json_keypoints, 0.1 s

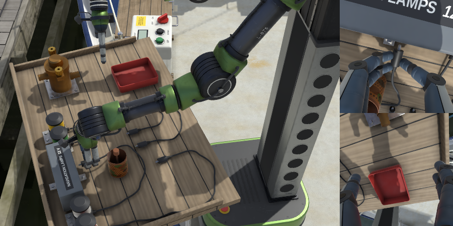R 595 -166 139, 5 6 -100, 2 -100 -5, 126, tips 0 -75 146, 12 74 147, -12 74 147. L 670 261 49, 8 9 -99, 36 -93 -6, 9, tips 0 13 145, 12 -13 147, -12 -13 146. Base. Camera 548 1153 1241, -10 -66 -75, -99 15 0
{"right": {"points": [588.4, -172.4, 258.1, 593.2, -92.7, 142.5, 596.8, -238.6, 134.5], "thumb": [0.0, -74.9, 145.6], "index": [11.5, 73.6, 146.7], "middle": [-11.5, 73.6, 146.7]}, "left": {"points": [660.3, 249.5, 167.6, 675.2, 247.1, 47.7, 664.8, 274.3, 49.4], "thumb": [0.0, 13.4, 144.7], "index": [11.5, -13.3, 146.9], "middle": [-11.5, -12.7, 146.2]}, "base": [0.0, 0.0, 0.000]}

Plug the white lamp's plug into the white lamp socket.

{"right": {"points": [588.6, -172.4, 258.0, 593.4, -92.7, 142.4, 597.0, -238.6, 134.4]}, "left": {"points": [665.7, 248.6, 167.0, 681.9, 251.7, 47.8, 674.8, 270.3, 48.9], "thumb": [0.0, -9.9, 133.5], "index": [11.5, 9.1, 136.4], "middle": [-11.5, 6.3, 137.1]}}
